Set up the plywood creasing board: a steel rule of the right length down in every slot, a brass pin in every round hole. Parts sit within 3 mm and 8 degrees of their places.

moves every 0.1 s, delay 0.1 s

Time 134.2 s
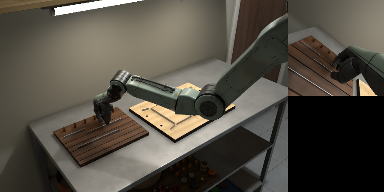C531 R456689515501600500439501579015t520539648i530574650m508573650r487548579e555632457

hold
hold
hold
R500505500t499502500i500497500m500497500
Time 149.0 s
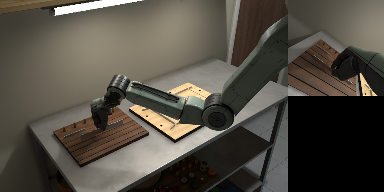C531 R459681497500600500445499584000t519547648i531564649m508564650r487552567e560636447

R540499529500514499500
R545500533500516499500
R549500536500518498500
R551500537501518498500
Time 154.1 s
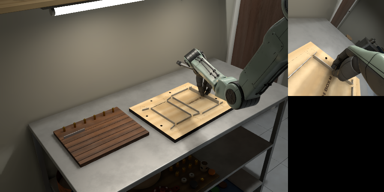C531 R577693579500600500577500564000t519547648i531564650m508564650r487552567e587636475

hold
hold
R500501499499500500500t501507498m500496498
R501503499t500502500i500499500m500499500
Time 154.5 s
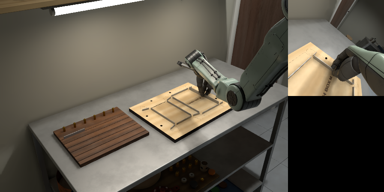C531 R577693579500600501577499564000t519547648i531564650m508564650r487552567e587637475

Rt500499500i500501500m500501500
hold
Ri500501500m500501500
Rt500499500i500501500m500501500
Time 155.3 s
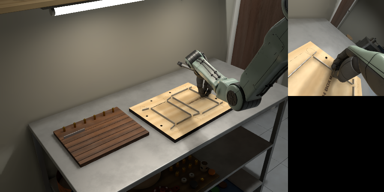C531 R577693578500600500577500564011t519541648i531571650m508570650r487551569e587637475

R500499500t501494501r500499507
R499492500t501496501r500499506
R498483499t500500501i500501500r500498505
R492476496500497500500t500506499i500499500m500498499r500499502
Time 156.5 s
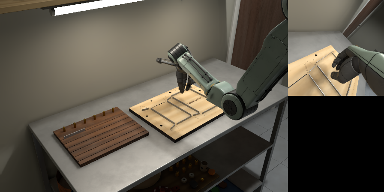C531 R542677561500600501549499587015t519539649i531573650m508573650r487548580e579639464

R442494469500483501500
R442493469499483500500
R441493470499483501500
R441493470499483501500
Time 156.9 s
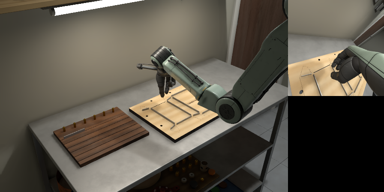C531 R516674547501600501526499597016t519539649i531573650m508573650r487548580e572638460

R442494469499483501500
R441493469500483501500
R441494470500483501500
R442493470499483501500
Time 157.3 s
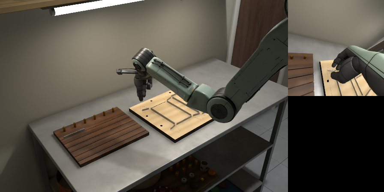C531 R489671534501600501500499600016t519539649i531573650m508573650r487548580e562635458

R442493470499483501500
R442493470500483501500
R442493469500483501500
R442493469499483501500
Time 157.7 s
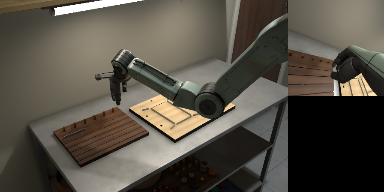C531 R463668521501600501474500597016t519539649i531573650m508573650r487548580e550628457

R442493470499483501500
R446494473500484501500
R452494475500486501500
R460495478499488501500
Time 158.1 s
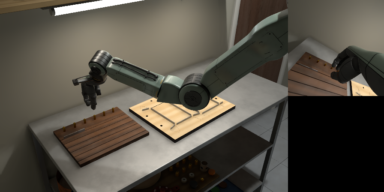C531 R439665509501600500451500587016t519539649i531573650m508573650r487548580e536618456

R467495483500490502500
R476498488500493502500
R484501493500496501500
R492501497500498501500
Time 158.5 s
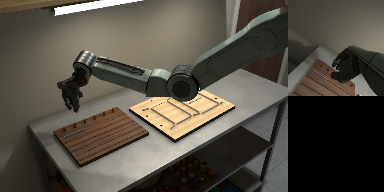C531 R425664502501600500440500580016t519539649i531573650m508573650r487548580e529611456

hold
hold
hold
hold
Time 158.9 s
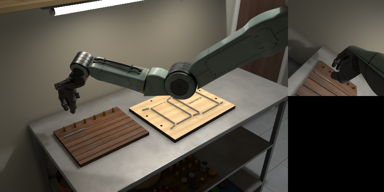C531 R424664502500600500439500579016t519539649i531573650m508573650r487548580e529611456

hold
R500502500
R500507500e500507501
R500515500e500516501
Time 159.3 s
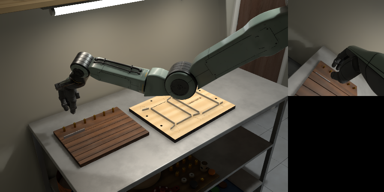C531 R424666502500600500439500579016t519539649i531573650m508573650r487548580e529612456

R500522500e500521501
R500526501e500521501
R500523500e500520501
R500520500e500519500
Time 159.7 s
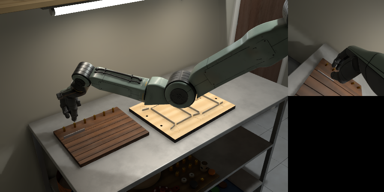C531 R424676502500600500439500579016t519539649i531573650m508573650r487548580e529621456

R500518500e500519500
R501518500e500520500
R500519500e500520500
R500519500e500520500
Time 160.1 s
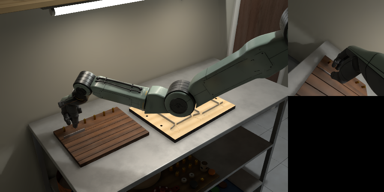C531 R424685502500600500439500580016t519539649i531573650m508573650r487548580e529630456

R500515500e500519500
R500508500e500514500
R500501500
hold
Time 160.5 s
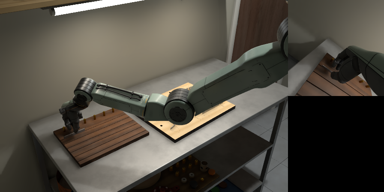C531 R424689502500600500439500580016t519539649i531573650m508573650r487548580e529636456

hold
hold
R500506500t500501500i500498500m500499500
R500511500t500504500i500494500m500496500
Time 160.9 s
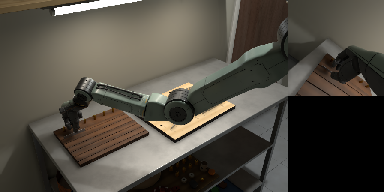C531 R424690502500600500439500580015t519539649i531573650m508573650r487548580e529635456

R500513500499499500500t500505500i500493500m500495500
R501511499t500505500i500493499m500495500
R500506500500500500500t500504500i500493499m500495500
R500502500t500504500m500495500
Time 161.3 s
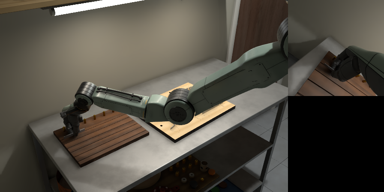C531 R424694502500600500439500579003t519544649i531565650m508567650r487548580e529635456

Rt500505500i500499500m500495500
Rt500502499i499498499m500499499
Rt501506498i499496499m500498499r500500498
Rt501510496i498494498m500497497r500500496
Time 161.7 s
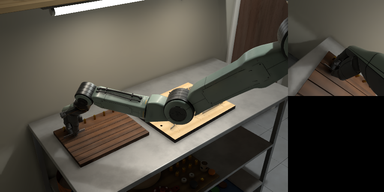C531 R424694502500600500439500579000t519545649i531564650m508564650r487548580e529635456

R500501500t501511496i498494498m499496498
R501499500t501512496i498493497m499496498r500500496
R501497500t501511497r500500497
R500494500r500500497
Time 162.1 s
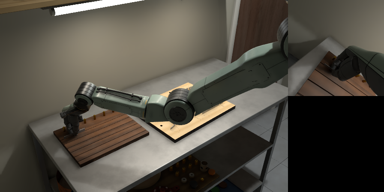C531 R424693502500600500439500579000t519547648i530563650m508563649r487548574e529636456

R500490500r500501497
R500488499
R500488500r500501497
R500489500
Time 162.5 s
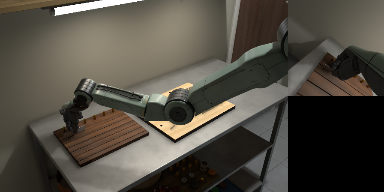C531 R424689502500600500439500579000t519547649i530563650m508564649r487549571e529635456

R500493500r500501497
hold
hold
R502493502r500502499
